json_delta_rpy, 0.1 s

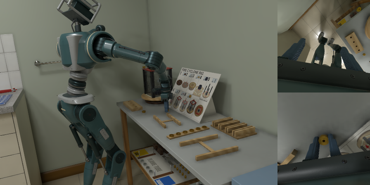R 422 -350 764, 0 -1 -100, 85 52 0, 23. L 359 266 1133, 0 0 -100, 30 -95 0, 91. Base. Camera -680 -1391 1251, 62 75 -23, 75 -65 -8

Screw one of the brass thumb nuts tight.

{"right": {"position": {"x": 0.0, "y": 0.0, "z": 6.4}, "grip": 0.00}}
